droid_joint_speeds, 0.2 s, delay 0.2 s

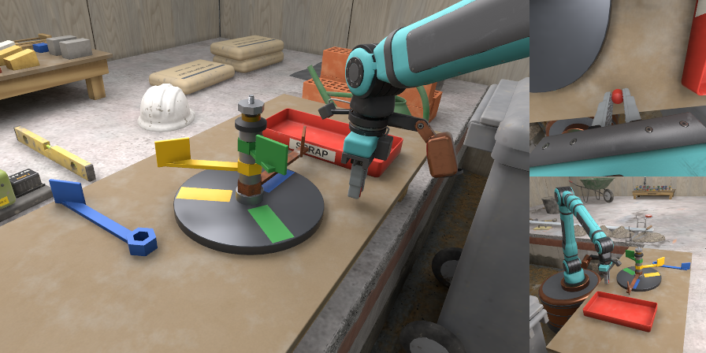R joints 28 6 111 0 63 139, 606 -296 234, 0 0 -100, 21 -98 0, 19. Base. Camera 346 300 618, 55 -67 -50, -76 -65 3

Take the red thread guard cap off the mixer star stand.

[0.00, 0.01, 0.01, 0.00, -0.02, 0.00, 1.00, 0.000, 0.000, 0.00]
